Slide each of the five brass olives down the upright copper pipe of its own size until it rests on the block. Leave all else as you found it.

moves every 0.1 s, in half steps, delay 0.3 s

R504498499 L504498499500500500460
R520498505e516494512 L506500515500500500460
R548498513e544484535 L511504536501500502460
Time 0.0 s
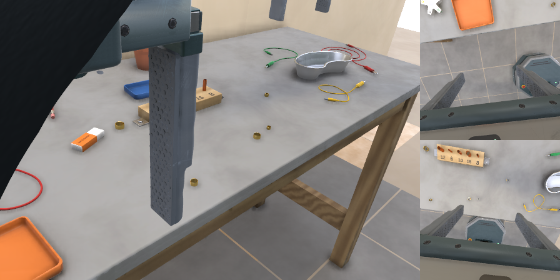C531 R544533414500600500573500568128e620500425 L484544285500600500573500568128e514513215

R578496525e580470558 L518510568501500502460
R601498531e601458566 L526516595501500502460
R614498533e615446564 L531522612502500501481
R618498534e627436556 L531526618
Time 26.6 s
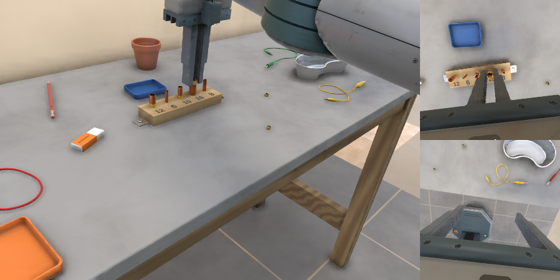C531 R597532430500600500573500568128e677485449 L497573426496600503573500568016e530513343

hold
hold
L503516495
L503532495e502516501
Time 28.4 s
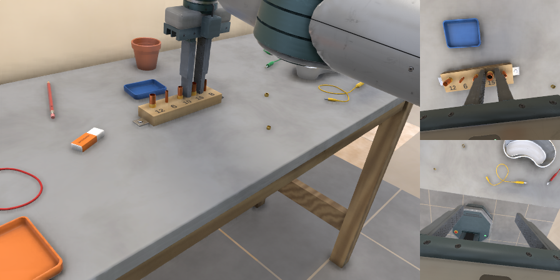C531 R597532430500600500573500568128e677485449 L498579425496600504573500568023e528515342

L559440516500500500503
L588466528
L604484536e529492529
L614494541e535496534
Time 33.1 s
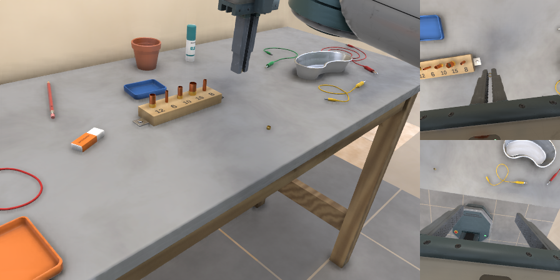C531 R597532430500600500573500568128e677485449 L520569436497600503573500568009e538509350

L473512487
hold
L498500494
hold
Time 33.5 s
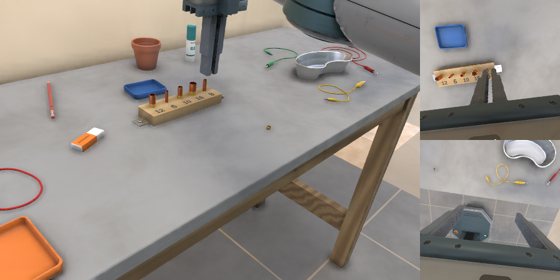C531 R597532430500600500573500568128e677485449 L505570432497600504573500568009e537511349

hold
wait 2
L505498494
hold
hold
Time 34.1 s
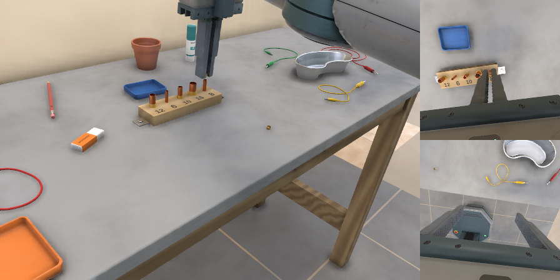C531 R597532430500600500573500568128e677485449 L503571432496600504573500568009e537511349

hold
L503502495
L504508493
L504512493
L502512493
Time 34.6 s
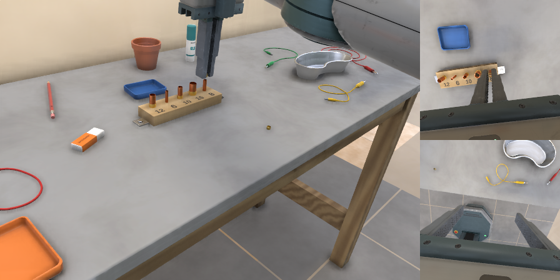C531 R597532430500600500573500568128e677485449 L504571432496600504573500568009e536511349

hold
hold
L501500498
L500500500
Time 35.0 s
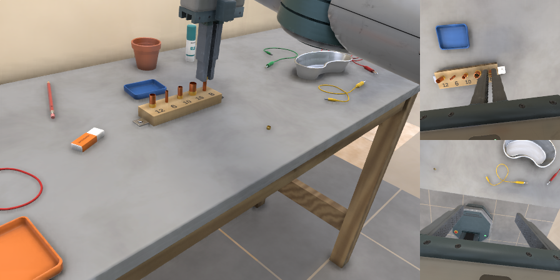C531 R597532430500600500573500568128e677485449 L504573431496600504573500568009e535512348

hold
hold
L501500498
L503502495
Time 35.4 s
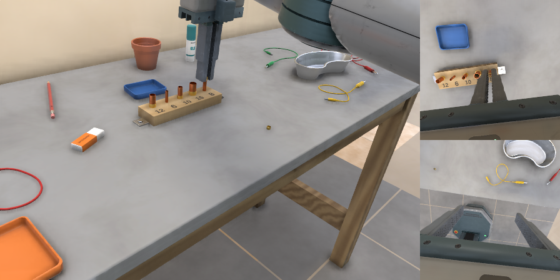C531 R597532430500600500573500568128e677485449 L504573431496600504573500568009e536512349

hold
hold
hold
hold
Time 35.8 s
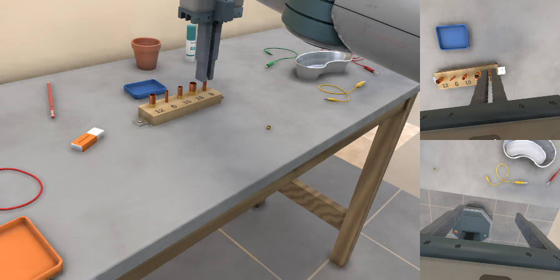C531 R597532429500600500573500568128e677485449 L504573431496600503573501568009e536513349

L503516495
L503532495
L503536495
L503526495
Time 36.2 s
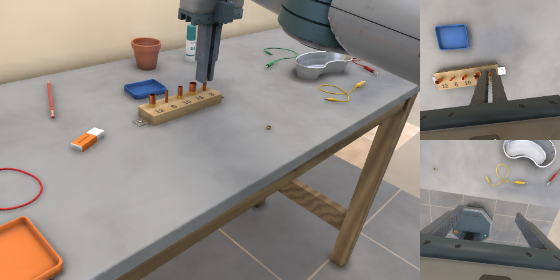C531 R597532430500600500573500568128e677485449 L504573431496600504573500568009e536513349

hold
hold
hold
L503498495500500500510
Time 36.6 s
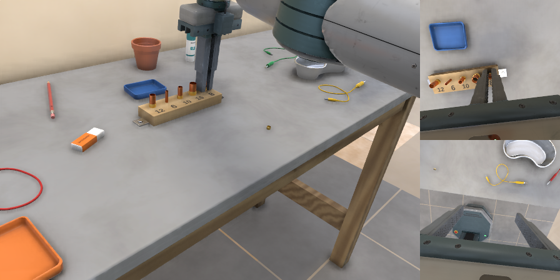C531 R597532430500600500573500568128e677485449 L504579431496600504573500568009e534516348

L503498495500500500508
hold
hold
L501480496
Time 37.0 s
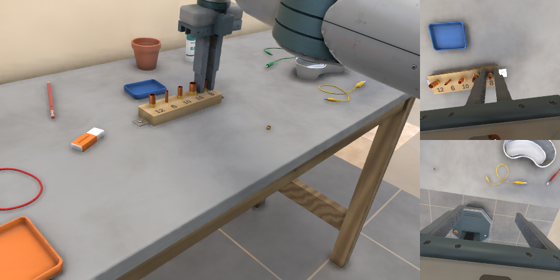C531 R597532430500600500573500568128e677485449 L504579431496600504573500568019e534516348

L501448496
L511430488e506456498
L530436474e476456468
L546456457500500500507e450468442
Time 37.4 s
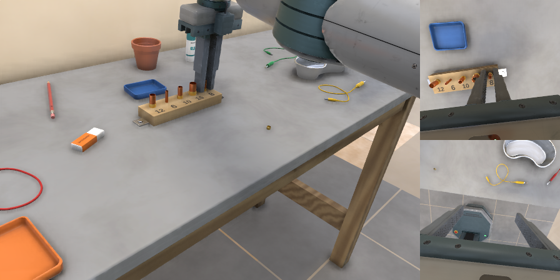C531 R597532430500600500573500568128e677485449 L504578431496600504573500568017e534516348

L560476441
L571488431
L582496424
L589498422
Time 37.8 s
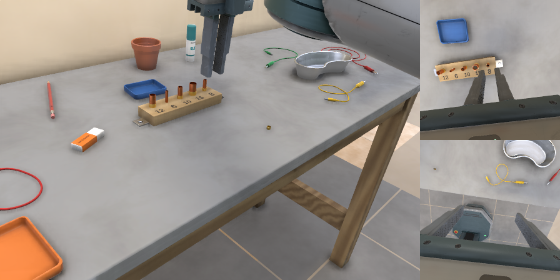C531 R597532430500600500573500568128e677485449 L509568428495600504573501568024e530508343

L591504419e459498437
L589512420e465502446
L577532429e474510460
L561554445
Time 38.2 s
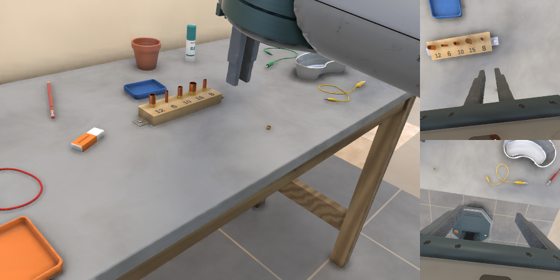C531 R597532429500600500573500568128e677485449 L522567415495600504574501568024e519507329

L540562465
L522554481
L508532493
hold
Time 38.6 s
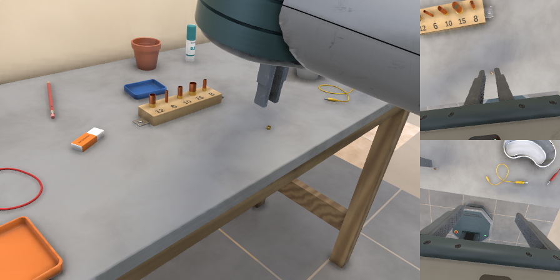C531 R597532429500600500573500568128e677485449 L534573404495600504573501568024e514507320

hold
hold
hold
hold
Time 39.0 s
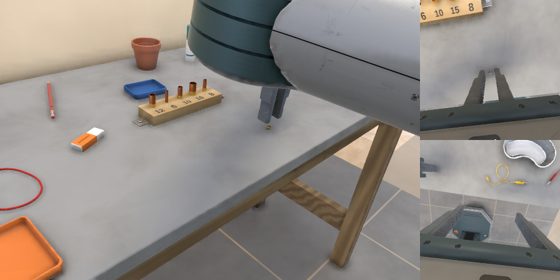C531 R597532430500600500573500568128e677485449 L536579403496600504573500568024e513512319

hold
hold
L500498500
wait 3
L499518498
L499534498
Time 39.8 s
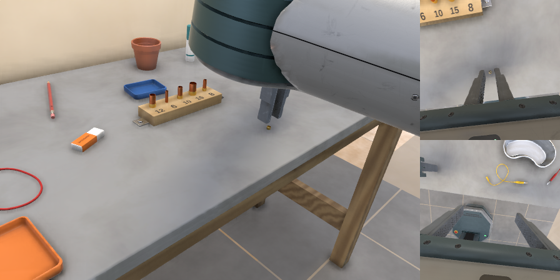C531 R597532429500600500573500568128e677485449 L536579403496600504574500568024e513512319

L499536498
L499520498
hold
L501502498
hold
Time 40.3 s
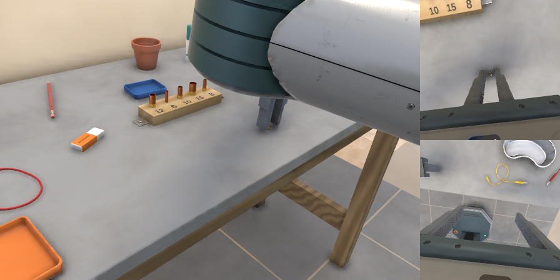C531 R597532429500600500573500568128e677485449 L536583403496600503573500568024e512514320

L501500498500500500476
hold
hold
hold
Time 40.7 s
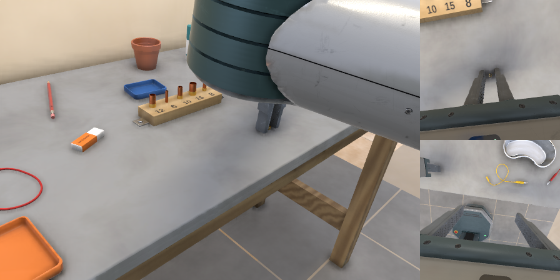C531 R597532429500600500573500568128e677485449 L536584403496600504573500568024e512515320

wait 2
L499470498
L496442499
L476416505
L451414510e506458500
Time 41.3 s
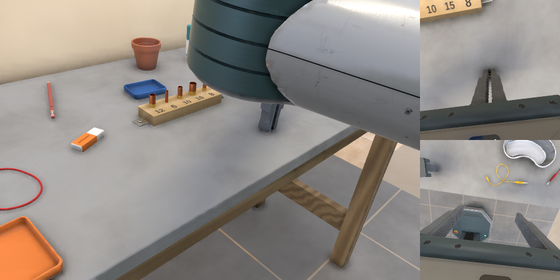C531 R597532429500600500573500568128e677485449 L536584403496600504573500568007e512515320

L419436515e506468500
L395464520
L381486522
L376496524
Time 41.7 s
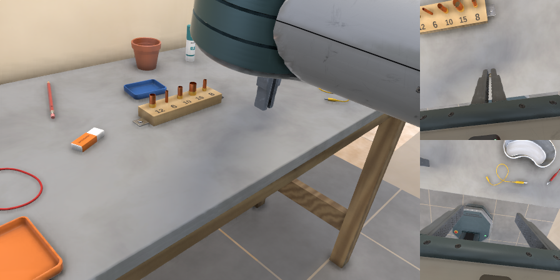C531 R597532429500600500573500568128e677485449 L531572404496600504574500568007e513510319

L376498524
L378500524
L380500523
L387502521
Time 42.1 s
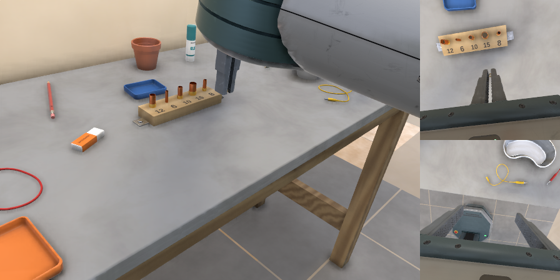C531 R597532430500600500573500568128e677485449 L510569409497600503573500568007e514508321

L413506515
L443512511
L472510504
hold
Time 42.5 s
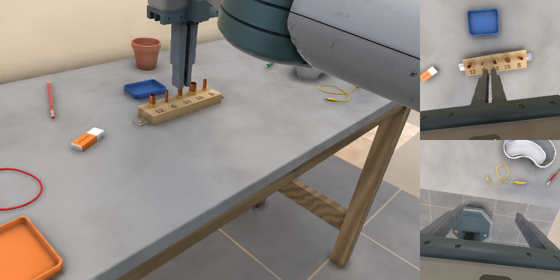C531 R597532429500600500573500568128e677485449 L490569413498600503573499568007e518510329

hold
hold
L501498498
hold
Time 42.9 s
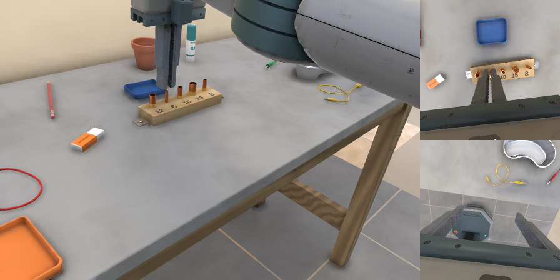C531 R597532429500600500573500568128e677485449 L485571414496600504574500568007e522511334

L501502498
L503506497
L503510497
L503510497
L503508495
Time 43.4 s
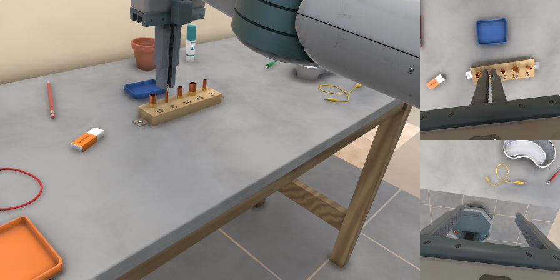C531 R597532429500600500573500568128e677485449 L485571414496600504573500568007e522512334

hold
hold
L501502498
hold
